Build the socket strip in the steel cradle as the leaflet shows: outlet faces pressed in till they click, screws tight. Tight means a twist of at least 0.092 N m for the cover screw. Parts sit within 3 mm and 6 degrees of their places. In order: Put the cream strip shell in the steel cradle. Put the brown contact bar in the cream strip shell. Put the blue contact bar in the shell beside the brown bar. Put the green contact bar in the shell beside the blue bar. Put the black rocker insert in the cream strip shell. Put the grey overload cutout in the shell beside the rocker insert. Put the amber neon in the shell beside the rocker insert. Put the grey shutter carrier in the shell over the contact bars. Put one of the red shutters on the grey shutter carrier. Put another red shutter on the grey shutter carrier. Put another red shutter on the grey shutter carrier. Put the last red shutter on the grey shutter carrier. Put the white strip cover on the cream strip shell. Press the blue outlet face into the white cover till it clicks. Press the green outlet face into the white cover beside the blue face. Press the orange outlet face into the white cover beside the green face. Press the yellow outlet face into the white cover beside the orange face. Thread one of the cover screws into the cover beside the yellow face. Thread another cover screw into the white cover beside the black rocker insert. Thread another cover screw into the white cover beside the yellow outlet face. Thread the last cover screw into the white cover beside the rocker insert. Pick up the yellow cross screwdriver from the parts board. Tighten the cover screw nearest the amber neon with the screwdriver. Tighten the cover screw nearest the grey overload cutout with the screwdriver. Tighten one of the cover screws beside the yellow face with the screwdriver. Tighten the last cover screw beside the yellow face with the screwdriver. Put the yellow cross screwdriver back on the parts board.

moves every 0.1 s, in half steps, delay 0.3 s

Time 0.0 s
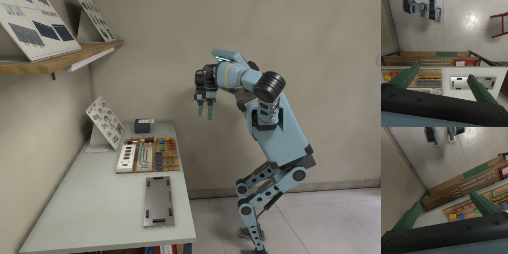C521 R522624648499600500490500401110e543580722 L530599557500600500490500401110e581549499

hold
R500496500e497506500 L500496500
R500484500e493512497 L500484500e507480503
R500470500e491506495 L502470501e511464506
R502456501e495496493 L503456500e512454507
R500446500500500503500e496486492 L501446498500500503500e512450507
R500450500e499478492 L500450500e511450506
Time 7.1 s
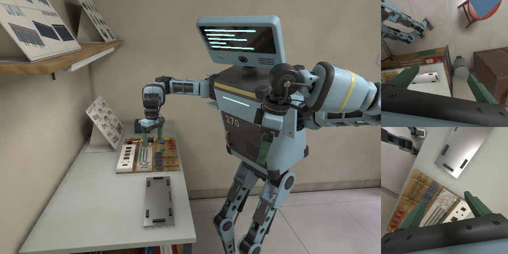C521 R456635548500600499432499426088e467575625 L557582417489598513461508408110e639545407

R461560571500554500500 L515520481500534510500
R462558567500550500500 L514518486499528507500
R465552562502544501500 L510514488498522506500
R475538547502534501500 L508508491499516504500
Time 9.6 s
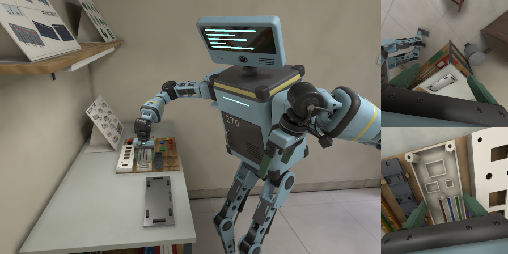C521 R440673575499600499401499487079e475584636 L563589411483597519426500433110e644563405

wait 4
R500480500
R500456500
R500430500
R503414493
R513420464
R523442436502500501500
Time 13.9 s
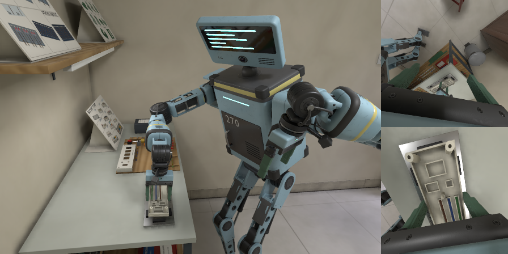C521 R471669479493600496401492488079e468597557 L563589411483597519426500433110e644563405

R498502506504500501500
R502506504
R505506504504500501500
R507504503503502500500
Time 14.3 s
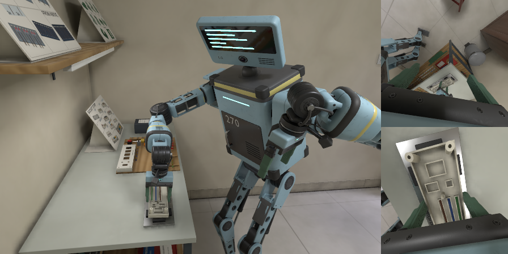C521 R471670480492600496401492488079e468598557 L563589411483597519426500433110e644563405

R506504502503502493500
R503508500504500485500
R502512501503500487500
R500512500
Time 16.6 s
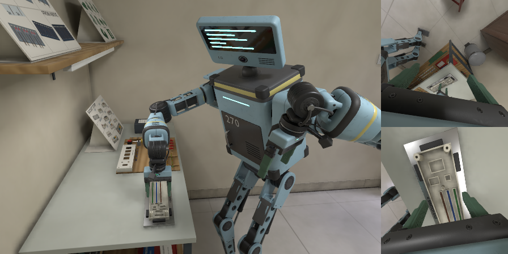C521 R472660483499600499400499493064e465593562 L563589410483597519426500433110e644563405

R503504602501548498500
R503506602500548500500
R500504602500548500500
R500504602500548500500
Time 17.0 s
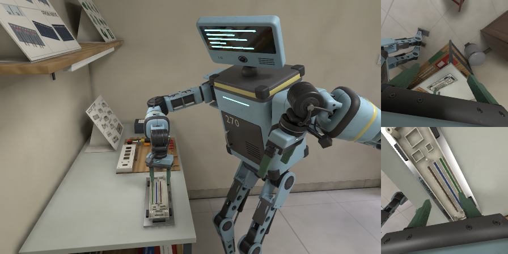C521 R472659505500600499404500528063e461594584 L563589411483597519426500433110e644563405

R500502602502548501500
R503504602501548498500e522484597
R501504601501548498500
R500504602500546500500
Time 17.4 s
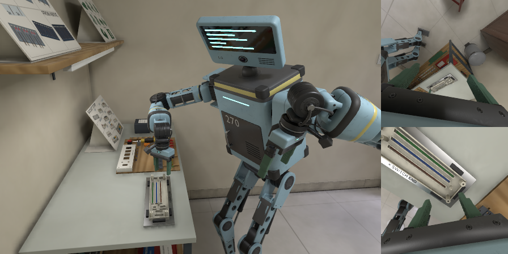C521 R472660528499600498421500561063e464594608 L563589411483597519426500433110e644563405

R500502602500546500500
R503502602500548500500
R502504597501546498500
R501504588501540498500
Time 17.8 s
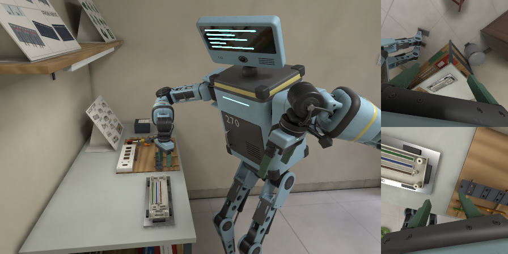C521 R472661550499600498448501586063e472589630 L563589411483597519426500433110e644563405

R500502570502532501500
R501500550502522501500
R500500526500512500500
hold
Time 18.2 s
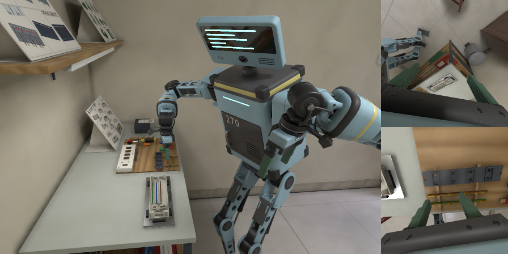C521 R472662571499600499479501598063e483582646 L563589411483597519426500433110e644563405

hold
R500520500
R500538500501500498500
R500540500
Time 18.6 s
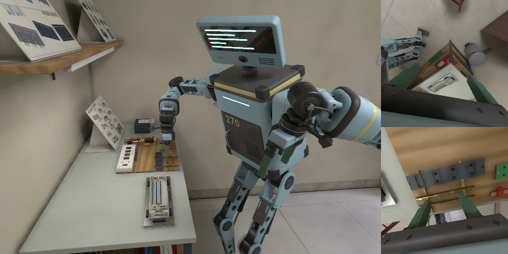C521 R472662576499600499487501599063e485580648 L563589411483597519426500433110e644563405

R498532499 L500500500
R500518500
hold
hold
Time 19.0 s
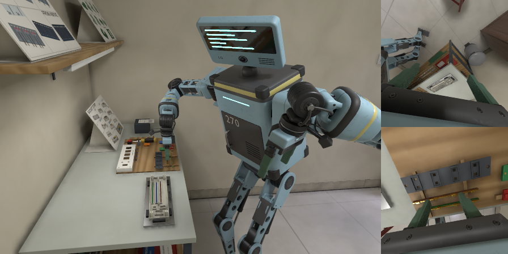C521 R472669576500600499487501599063e484583646 L563589411483597519426500433110e644563405

R500502500500500500460
R500502500500500500460
R499502502500500500460
R499502502500500500490
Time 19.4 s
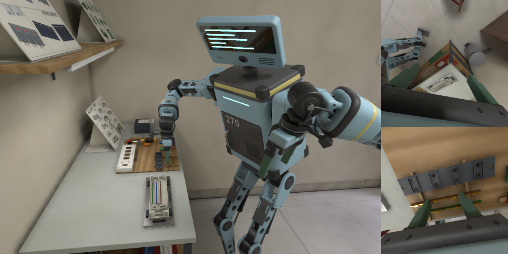C521 R472670576500600499487501599063e484584646 L563589411483597519426500433110e644563405

R499502502502500501490
R500502500500500500490
R500502500500500500500
hold
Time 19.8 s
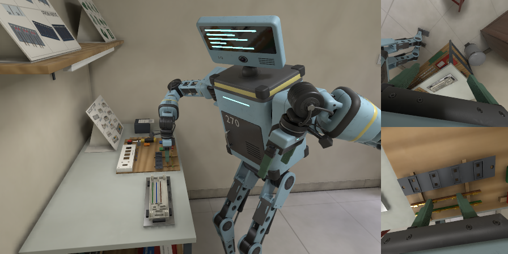C521 R472670576499600499487501599054e484584646 L563589411483597519426500433110e644563405

hold
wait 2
R500482500
R500460497
R500440484
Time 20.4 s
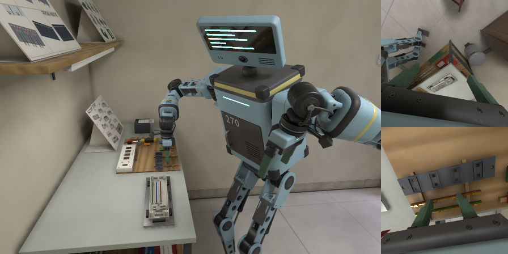C521 R472670575499600499487501599054e484584646 L563589411483597519426500433110e644563405

R501436467500500503500
R500458436499500504500e463510460
R498488406498500506500e441528427
R496500394498500509500
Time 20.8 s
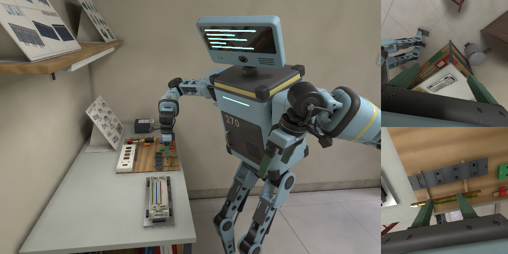C521 R472658572498600499487501599054e483581646 L563589411483597519426500433110e644563405

R497500395498500509500
R499500396498500509500
R500500395498500509500
R500500395497500507500
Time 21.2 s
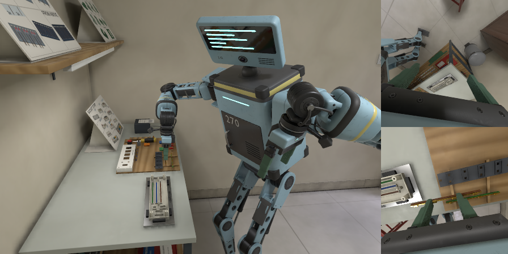C521 R472657550493600498487501599054e471589628 L563589411484597519426500433110e644563405

R499500396497500507500e476518396
R499500396498500509500
R499500396498500509500
R501504400497500507500
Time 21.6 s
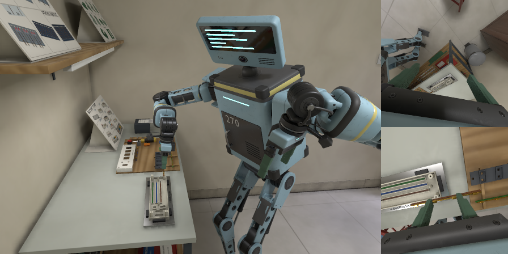C521 R472657527487599496487502599054e463595605 L563589411484597519426500433110e644563405

R500510408498500506500
R500524433499500504500
R500538459497500503500
R499542482
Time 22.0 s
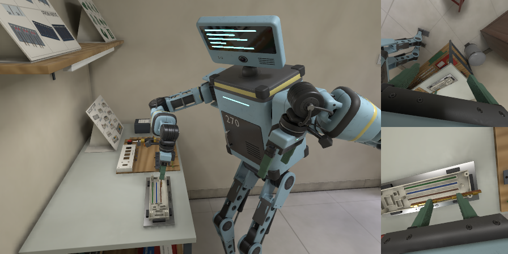C521 R472658505481598496487502599054e463599582 L563589411484597519426500433110e644563405

R499536494499500502500
R500522500
R502508501
hold
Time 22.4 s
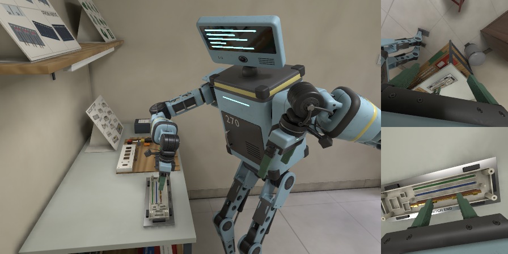C521 R472666499480598495487503599054e465603577 L563589411483597519426500433110e644563405

hold
R500504500
R500508500
R503510500
R502510501
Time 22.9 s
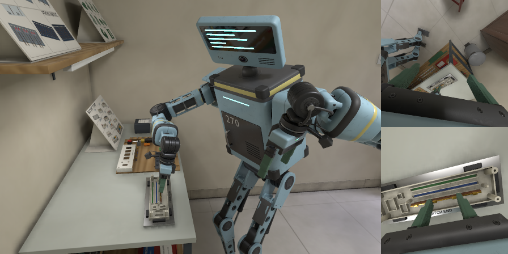C521 R472667499479598495487503599054e465604577 L563589411483597519426500433110e644563405

R502506504e497496503
R504502508500500497500
R502502504503500484500
R502504501507500472500
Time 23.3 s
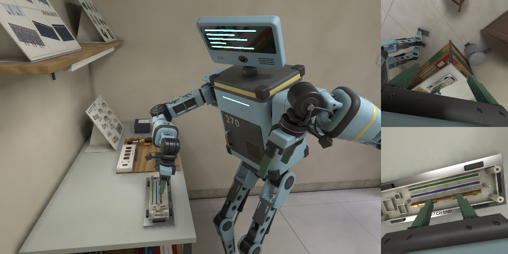C521 R472669499480598495487503599054e466604577 L563589411483597519426500433110e644563405

R498508499507500472500
R498508499505500478500
hold
R500502500500500497500
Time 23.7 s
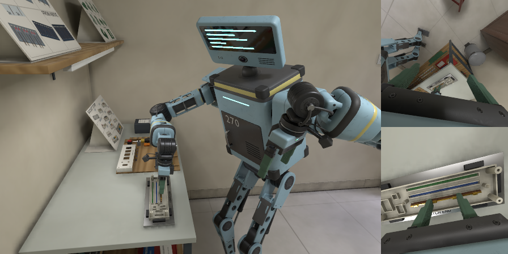C521 R472669500493600498487502599054e465604577 L563589411483597519426500433110e644563405

hold
hold
R500502500500500500510
R500502500500500500506
hold
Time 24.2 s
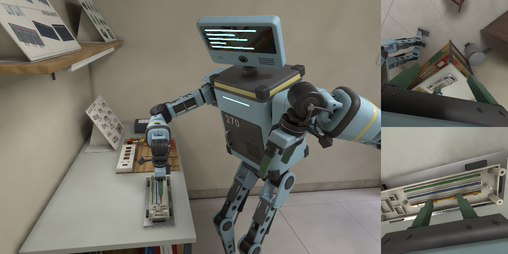C521 R472670500500600499487501599054e466604577 L563589411483597519426500433110e644563405

hold
hold
hold
hold
hold
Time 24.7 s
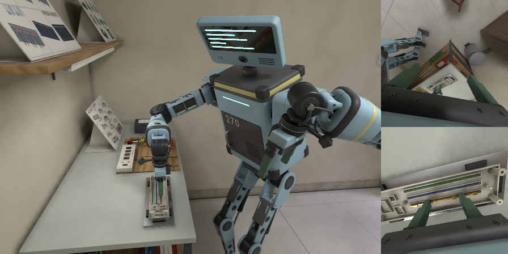C521 R472670500500600499487501599064e466604577 L563589411483597519426500433110e644563405

R500492500
R500474500
R494456508
R487444523
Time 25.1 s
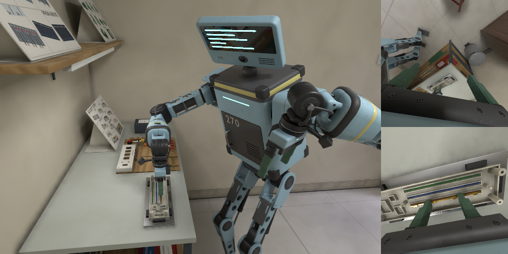C521 R472670500500600499487501599060e465604577 L563589411483597519426500433110e644563405

R477456548500500500503
R465480572
R460498588
R459504593
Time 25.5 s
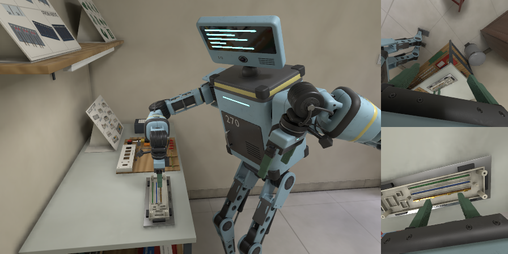C521 R469659505499600499487501599063e463599583 L563589411483597519426500433110e644563405

R457504591e505478586
R457502591
R457502591
R457502591
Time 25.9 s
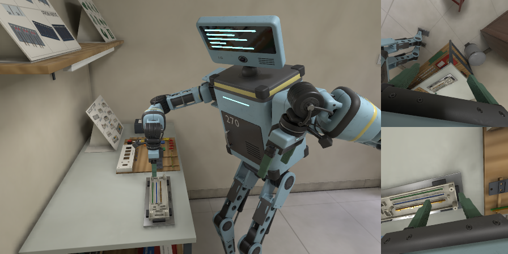C521 R460660525500600499487501599063e463595603 L563589411483597519426500433110e644563405

R457502591
R457504591
R457504591
R457502591
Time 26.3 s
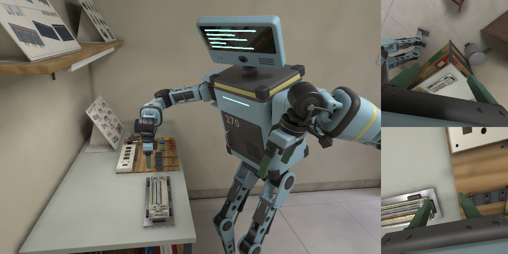C521 R450660545500600499487501599063e468591621 L563589411483597519426500433110e644563405

R457502591
R457502591
R459502590
R459502590
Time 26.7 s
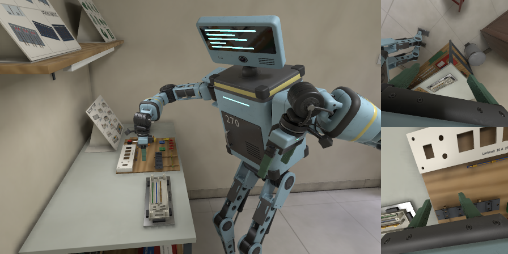C521 R441661566500600499487501599063e474587634 L563589411483597519426500433110e644563405

R460502588
R462502582
R468502569
R477502548
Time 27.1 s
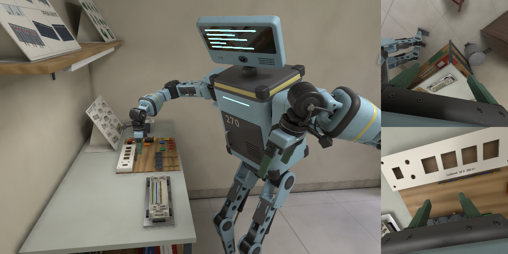C521 R431661586500600499487501599063e480583642 L563589411483597519426500433110e644563405

R486500527
R495500509
hold
hold
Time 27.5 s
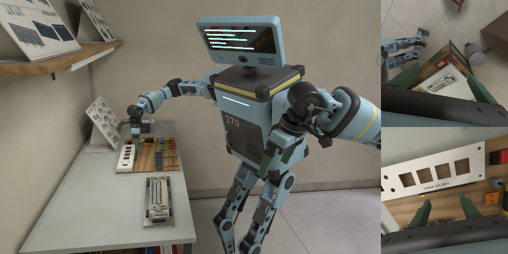C521 R426662597500600499487501599063e482581645 L563589411483597519426500433110e644563405

R499514502
R500526503e495502493
R502536501e493504492
R499540502
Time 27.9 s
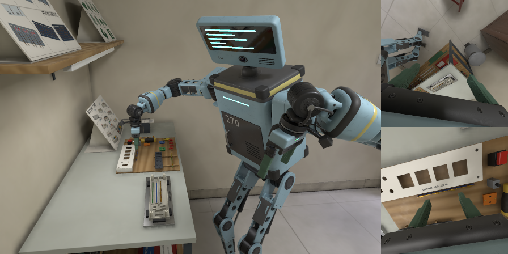C521 R425663598499600499487501599063e482582645 L563589411483597519426500433110e644563405

R500536500
R498522499
R500512500
hold
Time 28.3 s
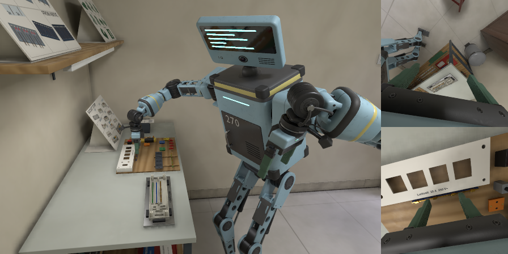C521 R426671598500600499487501599063e481584643 L563589411483597519426500433110e644563405

R500502500500500500460
R500502500500500500460
R500502500500500500460
R500502500500500500490
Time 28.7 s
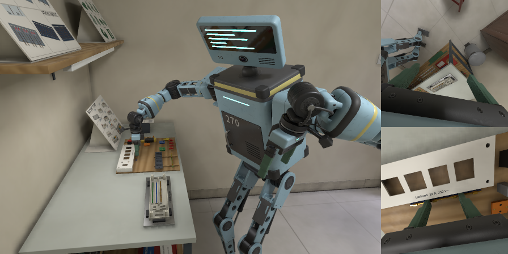C521 R425672598499600499487501599055e480584643 L563589411483597519426500433110e644563405

R500502500500500500490
R500502500500500500490
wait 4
R500482500
R501460498
R503436493
R509426479499500502500
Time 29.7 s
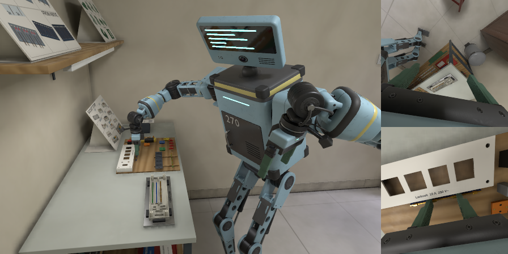C521 R425671598499600499487500599054e481584643 L563589411483597519426500433110e644563405

R520448449
R533480421499500504500
R538496408501500506500
R541500405499500504500
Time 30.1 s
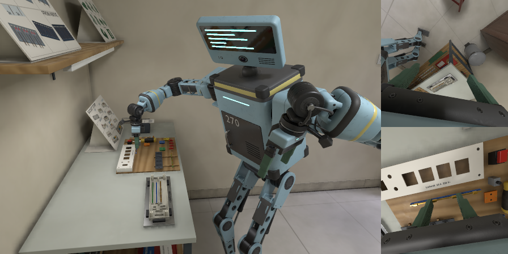C521 R428657592498600499487501599054e482580645 L563589411483597519426500433110e644563405

R539500403498500506500e470514461
R540500406498500506500
R540500406498500506500
R540502406499500504500
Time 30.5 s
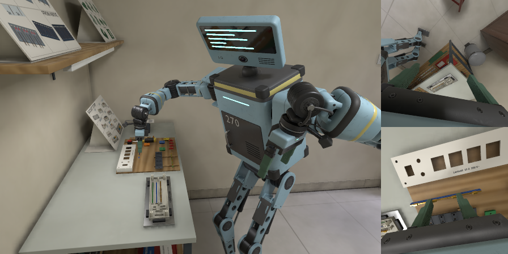C521 R437657571494600498487501599054e477583638 L563589411483597519426500433110e644563405

R538500405499500504500
R539500403498500506500
R541500405498498506500e471520425
R540502406499498504500
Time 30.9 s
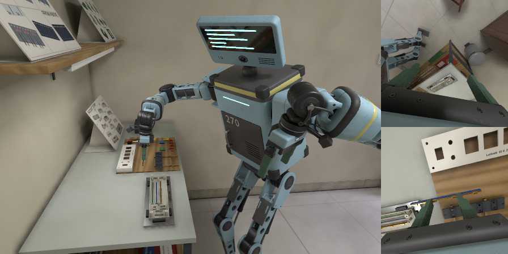C521 R446657550490599497487501599054e470589626 L563589411483597519426500433110e644563405

R540500406498500506500
R540500406498500506500
R540500406499500504500
R540500406499500504500
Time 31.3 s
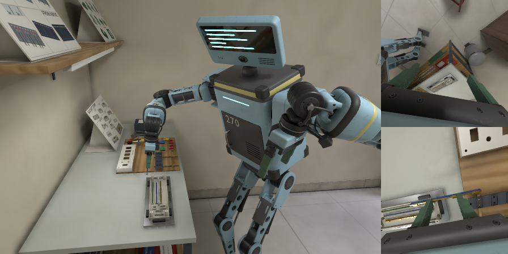C521 R455657529485599496487502599054e464594608 L563589411484597519426500433110e644563405

R537502409498500506500e498512406
R535508415498500506500e503510413
R527522437499500504500
R517538463
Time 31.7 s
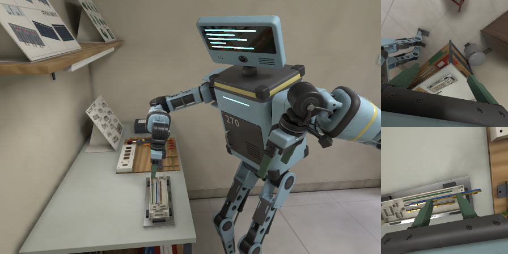C521 R464657508482598495487502599054e463598588 L563589411483597519426500433110e644563405

R508542483
R502536494
R500522500
R500506500
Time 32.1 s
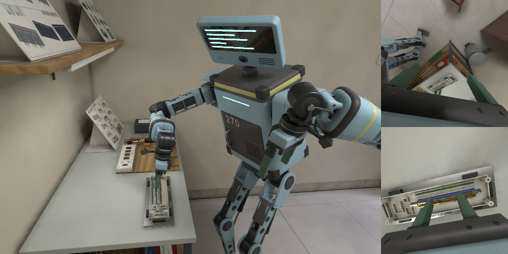C521 R468664498480598495487502599054e465602577 L563589411483597519426500433110e644563405

hold
hold
R500504500
R502510501
R502512501
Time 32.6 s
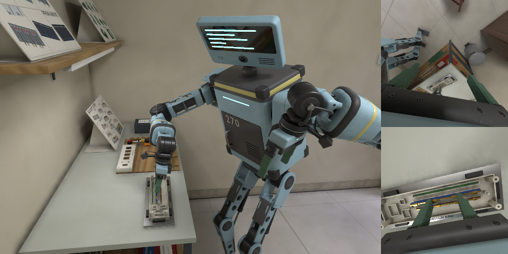C521 R468667498480598495487502599054e465604577 L563589411483597519426500433110e644563405

R502512501
R503508503
R505502507
R502502507504500485500
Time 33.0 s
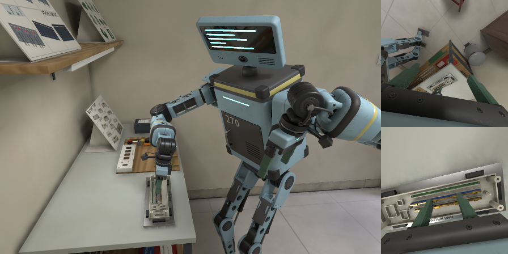C521 R468669499480598495487502599054e466605577 L563589411483597519426500433110e644563405

R499504502507500469500
R498506499508500471500
R498508499505500481500
R498504499500500490500
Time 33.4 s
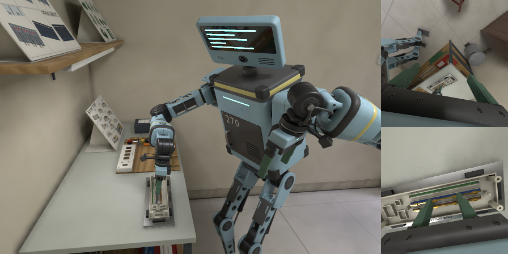C521 R468669499490599497487502599054e466605577 L563589411483597519426500433110e644563405

R500502500501500496500
hold
hold
R500502500502500501510
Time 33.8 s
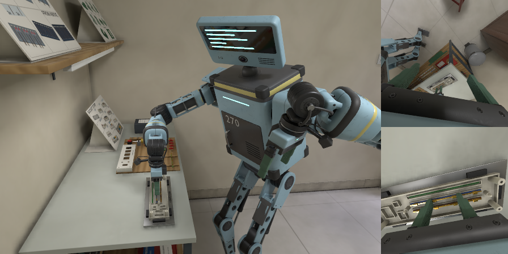C521 R468670499500600499487501599054e466605576 L563589411483597519426500433110e644563405

R500502500502500501506
hold
hold
R500498500
R500482500
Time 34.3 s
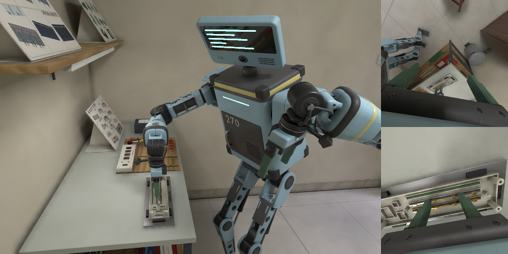C521 R468670499499600499487501599060e466605576 L563589411483597519426500433110e644563405

R499462504
R501450521
R505450545500500500503
R511468573
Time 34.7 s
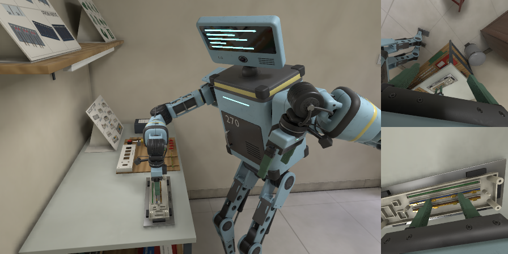C521 R468667499499600500487500599060e465603577 L563589411483597519426500433110e644563405

R514492594e496486592
R516504605
R516504605
R516506605
